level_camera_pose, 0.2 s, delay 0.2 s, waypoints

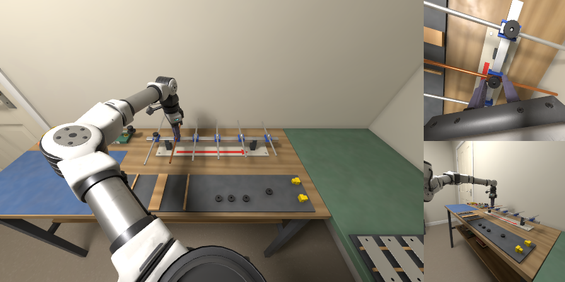R -168 454 564, 1 100 1, -49 0 87, 33. Base. Head 0 42. Camera 1367, 0 67 74, 100 0 0
R458613391501600501451500587033 B500500500 E500500

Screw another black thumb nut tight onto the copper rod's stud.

R458613391501600501450500587016 B499500500 E502500
